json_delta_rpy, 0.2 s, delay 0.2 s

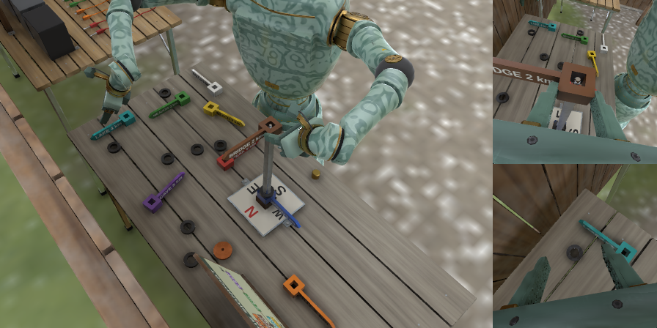R 634 -347 907, 19 -49 -85, -86 -50 10, 68. L 578 224 1082, -28 -78 -56, -94 34 0, 43. Base. Camera 1187 500 1871, -50 -30 -81, -50 86 -1

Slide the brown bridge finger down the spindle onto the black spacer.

{"right": {"position": {"x": 1.9, "y": -1.3, "z": -41.4}, "rotation": {"roll": -4.4, "pitch": -5.0, "yaw": -1.7}}, "left": {"position": {"x": -0.3, "y": -0.5, "z": -43.6}, "grip": 0.30}}
